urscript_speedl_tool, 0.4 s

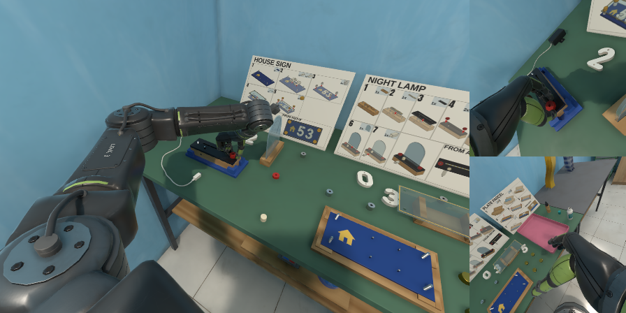R 473 199 -76, -6 65 76, 95 27 -17, 96, tips 15 -12 123, 21 106 124, 4 106 125, -13 107 122, -28 104 102. L -6 457 536, 0 100 0, 72 0 -69, 19, tips 15 -29 125, 24 -63 125, 6 -63 126, -10 -40 66, -21 -39 60. Base. Head 39 41. Camera 1306, 0 66 75, 100 0 0

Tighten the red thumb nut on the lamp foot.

speedl(in_tool([0.000, 0.000, 0.000, 0.00, 0.00, 0.00]), a=5) # right
rq_move(0) # right
set_thumb([0.000, 0.000, 0.000]) # right
set_index([0.000, 0.000, 0.000]) # right
set_middle([0.000, 0.000, 0.000]) # right
set_ring([0.000, 0.000, 0.000]) # right
set_little([0.000, 0.000, 0.000]) # right
speedl(in_tool([0.001, -0.001, -0.002, 0.00, 0.00, 0.28]), a=5) # left
rq_move(249) # left
set_thumb([0.002, -0.035, -0.007]) # left
set_index([-0.002, 0.002, -0.002]) # left
set_middle([0.000, 0.009, -0.005]) # left
set_ring([0.000, 0.000, -0.008]) # left
set_little([0.002, 0.000, -0.008]) # left
set_base([0.000, 0.000, 0.000])
set_head([0.00, 0.00])
